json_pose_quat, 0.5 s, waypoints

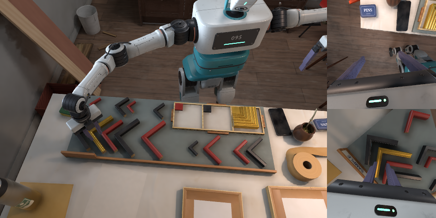R 403 -688 78, -1 1 -100, -54 84 2, 34. L 291 364 212, 0 0 -100, 0 -100 0, 128. Base. Camera 871 -448 975, -52 8 -85, 16 99 -1
{"right": {"position": [0.403, -0.688, 0.078], "rotation": [0.001, 0.282, -0.960, -0.008], "gripper": 0.034}, "left": {"position": [0.291, 0.364, 0.212], "rotation": [0.000, 1.000, 0.000, 0.000], "gripper": 0.128}, "base": [0.000, 0.000, 0.000]}

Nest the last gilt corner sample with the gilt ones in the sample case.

{"right": {"position": [0.405, -0.699, 0.073], "rotation": [0.001, 0.267, -0.964, 0.001]}, "left": {"position": [0.291, 0.365, 0.212]}}
